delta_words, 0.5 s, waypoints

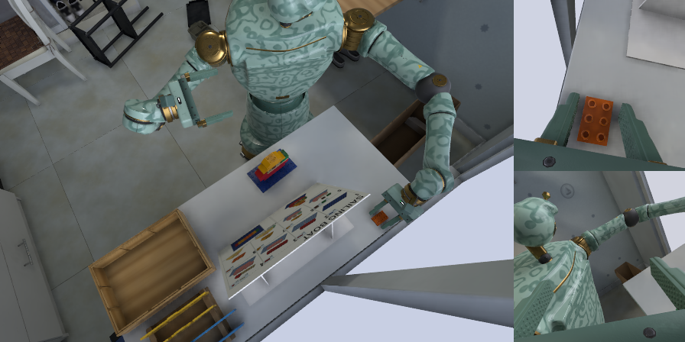R -135 587 457, 92 11 37, 33 27 -90, 110. L 339 925 192, -51 79 -34, -55 0 84, 46. Base. Camera 942, -6 93 37, 100 7 0

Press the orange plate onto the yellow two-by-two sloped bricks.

R tipaway 0 L right 0 close 25 B500500500
